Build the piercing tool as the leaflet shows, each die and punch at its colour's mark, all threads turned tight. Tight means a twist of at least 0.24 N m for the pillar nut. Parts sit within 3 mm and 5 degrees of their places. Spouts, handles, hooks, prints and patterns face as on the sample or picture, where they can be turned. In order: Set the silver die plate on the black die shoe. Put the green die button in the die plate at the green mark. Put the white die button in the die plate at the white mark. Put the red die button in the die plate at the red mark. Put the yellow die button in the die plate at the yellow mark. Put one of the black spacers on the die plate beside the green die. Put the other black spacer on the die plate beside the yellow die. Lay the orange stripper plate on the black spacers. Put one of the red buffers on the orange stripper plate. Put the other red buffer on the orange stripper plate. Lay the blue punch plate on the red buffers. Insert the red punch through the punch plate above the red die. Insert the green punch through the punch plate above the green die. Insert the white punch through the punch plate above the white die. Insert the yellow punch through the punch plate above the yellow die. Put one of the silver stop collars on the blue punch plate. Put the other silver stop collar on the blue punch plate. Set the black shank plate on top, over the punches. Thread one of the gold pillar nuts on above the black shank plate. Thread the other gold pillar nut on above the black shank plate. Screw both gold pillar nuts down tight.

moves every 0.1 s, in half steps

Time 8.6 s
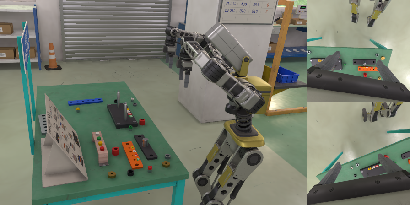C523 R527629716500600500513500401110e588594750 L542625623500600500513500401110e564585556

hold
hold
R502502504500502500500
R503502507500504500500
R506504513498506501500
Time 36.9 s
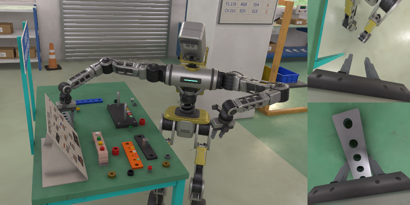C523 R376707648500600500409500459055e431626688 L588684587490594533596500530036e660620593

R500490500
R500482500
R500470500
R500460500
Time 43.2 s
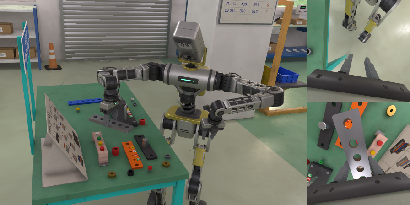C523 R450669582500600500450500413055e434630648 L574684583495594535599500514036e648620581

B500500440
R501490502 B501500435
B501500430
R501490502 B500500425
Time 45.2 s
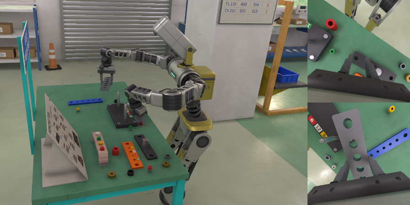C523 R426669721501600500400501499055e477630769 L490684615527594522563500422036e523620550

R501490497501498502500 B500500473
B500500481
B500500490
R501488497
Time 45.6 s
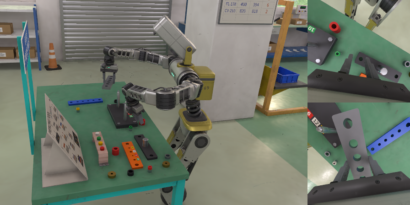C523 R429669729500600500400500504055e483630774 L487684619529594520558500418036e516620552

hold
hold
L502500499
hold
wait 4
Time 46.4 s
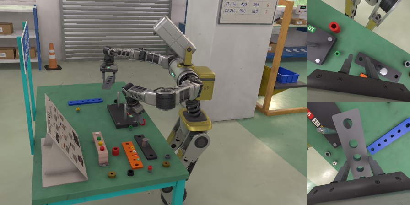C523 R429669729500600500400500504055e483630774 L487684619529594520558500418036e516620552

R508488485500498500500
R518486467500494500500
R534482437500486500500
R546482416500482500500
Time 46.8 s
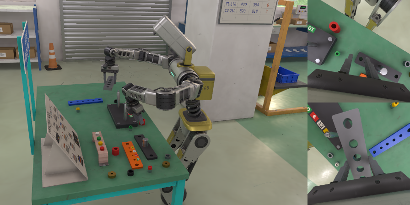C523 R432668722500600500400500500055e481630772 L487684619529594520558500418036e516620552

R554484401500480500500
R556486395500478500500e469484457
R557488393498476501500e466480452
R558490395500478500500e468488442
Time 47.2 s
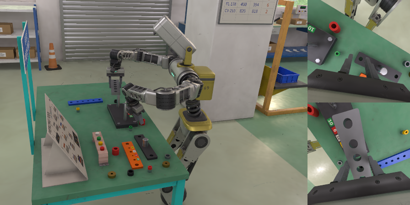C523 R444667700500600500401500483055e475628763 L487684619529594520558500418036e516620552

R558492399500480500500e467492436
R551492407500480500500e470490432
R538492431500484500500e478496449
R522492458500492500500e489496468
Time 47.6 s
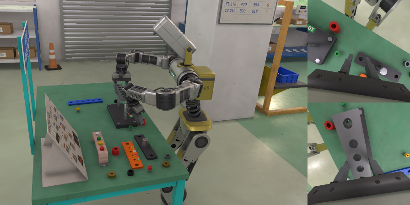C523 R454667682500600500404500471055e469627750 L487684618529594520558500418036e516620552

R509494482e495494485
Re499498498
R500490500
R501490502500498500500
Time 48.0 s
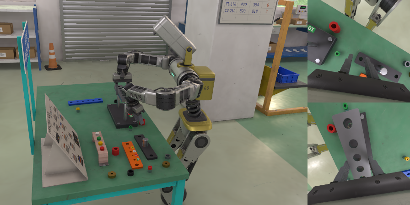C523 R456668678500600500405500469055e468627748 L487684619529594520558500418036e516620552

hold
hold
R502492499
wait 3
R500500500498500501500
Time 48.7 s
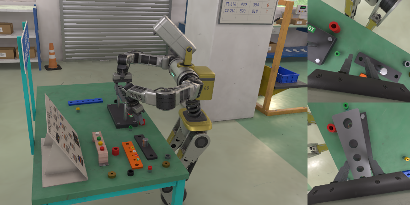C523 R456668678500600500405500468055e468627748 L487684618529594520558500418036e516620552

R499512498
R502518499
R502516499
R502516499
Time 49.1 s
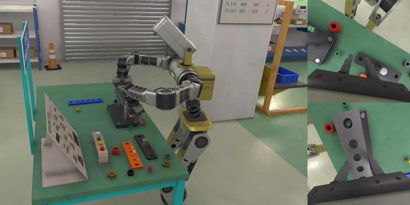C523 R456673678500600500405499468055e468630748 L487684618529594520558500418036e516620552

R502522499
R503536501
R500550500
R500556500
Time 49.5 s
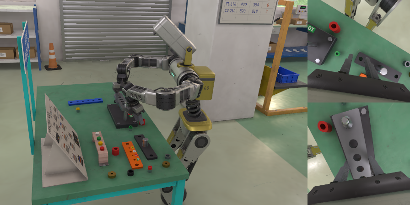C523 R456684678500600500405500468055e469635749 L487684618529594520558500418036e516620552

R502558499
R502558499
R502554499
R502538499
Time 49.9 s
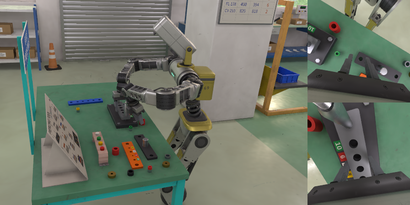C523 R456698678500600500405500468055e470641749 L487684618529594520558500418036e516620552

R502518499
R503502501
hold
hold
R500492500
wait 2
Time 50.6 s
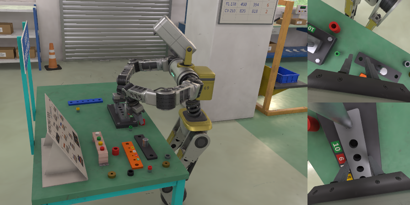C523 R456700678500600500405500468055e470643749 L487684618529594520558500418036e516620552

R502500499500500500511
hold
hold
hold
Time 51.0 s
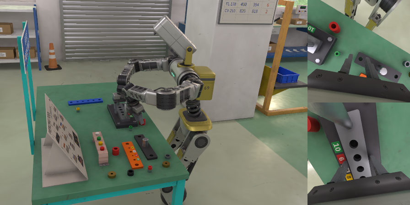C523 R456700678500600499405499468066e470643749 L487684618529594520558500418036e516620552

R501494502
R501474502
R502446513497504499500 L495504507502502499500
R507418534492512497500 L484510521505504496500
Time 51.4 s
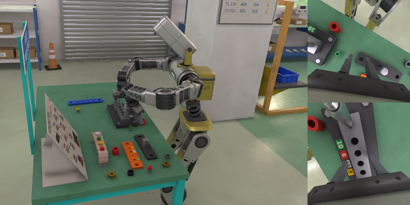C523 R456694679500600499405499469066e470641750 L487685619529594520557500418036e515621552

R513404556487518495500 L467522542506508490500
R518400571482524495500 L450534566510514484500
R519414582480526496470e560464602 L447536570511514481500
R521436590479530497500 L460526555509510487500
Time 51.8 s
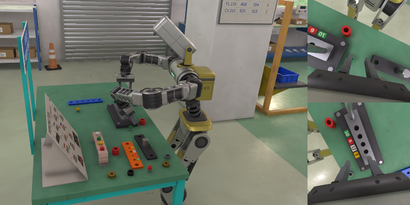C523 R460672696501599484401499488037e479633769 L476692632542588524550500413036e501626564

R523478595476532496500 L477514531505506493500
R523528600475532499500 L491506513
R522560602476532500500
R521568603476534500500
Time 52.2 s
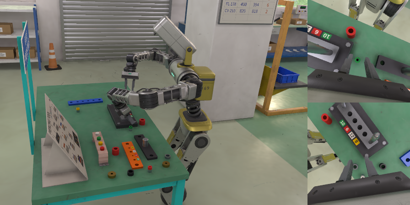C523 R465679717495594466401499512036e506632792 L474693635544586524548500412036e496628569

R520566601477534502500
R519564600478532506500
R514552584481526507500
R509536560487520504500
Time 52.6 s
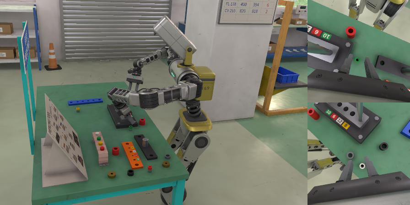C523 R468690735485588455405500532036e534624799 L474693635544587524548500412036e497628569

R503520534493512503500
R502508513
hold
hold
R500500500
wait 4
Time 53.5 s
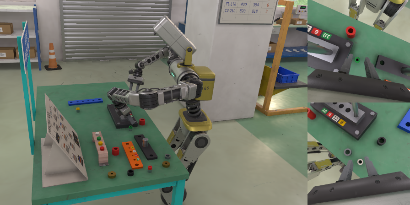C523 R469693739481586453407499537036e538622799 L474693635544587524548500412036e497628569

R497502499
hold
hold
hold
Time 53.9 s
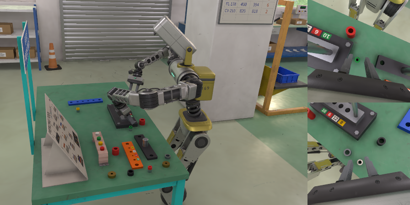C523 R469693739481586453407499537036e538622799 L474693635544587524548500412036e497628569

L500518500
L497536499498500501500
L500542500e492512511
L500534500
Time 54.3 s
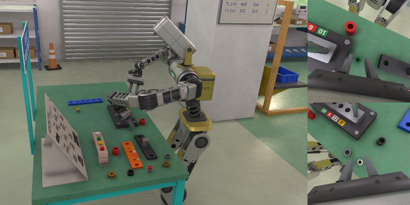C523 R469693739481586453407499537036e538622799 L474700635544587524548500412036e496631570

L500520500
hold
hold
L500500500500500500464
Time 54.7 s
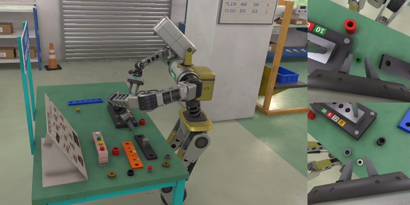C523 R469693739481586453407499537036e538622799 L474702635544587524548500412036e496632570

hold
hold
hold
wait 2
L499484503
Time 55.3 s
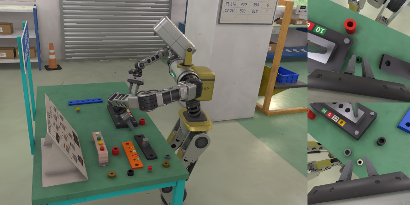C523 R469693739481586453407499537036e538622799 L474701635544587524548500412018e496632570

L498464505500502500500
L493436514500508500500
L489414528500514500500
R500500500 L483398539500520500500
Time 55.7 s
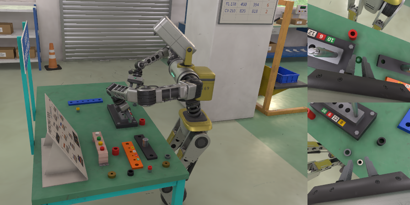C523 R469693739481586453407499537036e538622799 L472686639545587520542500409018e494626572

L481394544499522498500
L480394547500524500500e471448560
L477402553500526500500e472450571
L470434572500534500500e464468601
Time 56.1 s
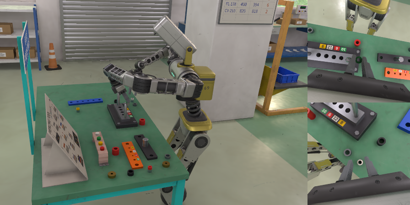C523 R469693739481586453407499537036e538622799 L467665650548587511523500403018e488616585

L464476586500542500500e460492630
L466532578500538500500
L476578556500528500500
L486604527501514502500
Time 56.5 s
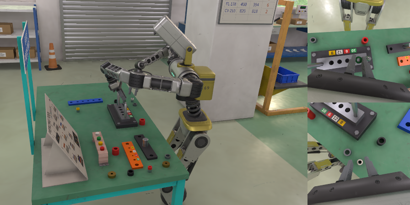C523 R469693739481586453407499537036e538622799 L461673665550587499499499400018e481619609

L494604510501506502500
L498580501
L500550500
L499522498
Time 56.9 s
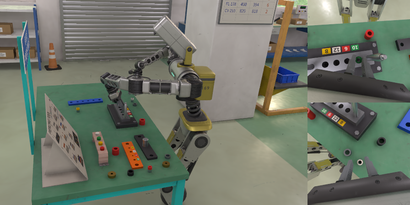C523 R469693739481586453407499537036e538622799 L461688665549587498497500400018e481628612

L500508500
hold
hold
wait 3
L500508500
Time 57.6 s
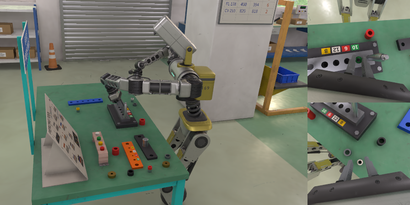C523 R469693739481586453407499537036e538622799 L461689665549587498497500400018e481629612

L500518500
L500522500
L500520500
L500520500
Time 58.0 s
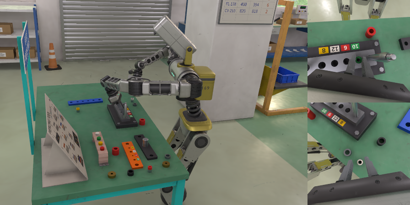C523 R469693739481586453407499537036e538622799 L461693665549587498497500400018e481631613

R500504500 L500522500
R500520500501500497500 L500518500
R500534500
R498538501
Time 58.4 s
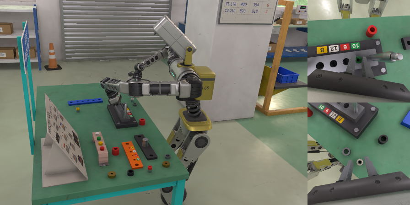C523 R469698739482587454407500537036e536622799 L461695665550587499497500400018e481632613

R498534501
R500520500
R500506500
hold
R500500500500500500464
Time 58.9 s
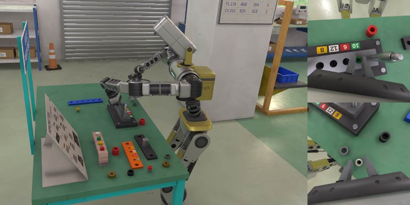C523 R469702739482587454407500537036e534623799 L461695665549587498497500400018e481632613

hold
hold
hold
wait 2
L500510500
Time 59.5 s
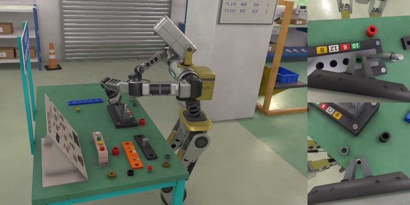C523 R469702739482587454407500537019e534623799 L461695665549587498497500400018e481632613

L500514500
L500514500
hold
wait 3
L500506500
